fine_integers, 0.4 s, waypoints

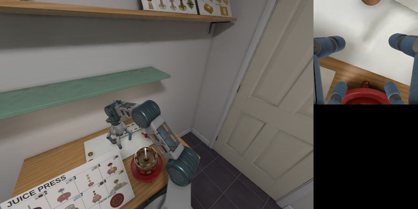R 601 33 120, -4 0 -100, -37 -93 2, 97, tips 0 -55 158, 60 0 158, 0 61 158, -61 0 158. Base. Camera 14 114 781, 69 -46 -55, -55 -83 0
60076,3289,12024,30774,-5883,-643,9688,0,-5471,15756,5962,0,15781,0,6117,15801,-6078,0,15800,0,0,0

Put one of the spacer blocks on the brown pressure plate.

67998,5953,8141,30763,-6373,-123,6932,0,-4402,15760,4437,0,15783,0,4440,15806,-4402,0,15805,3,3,-4
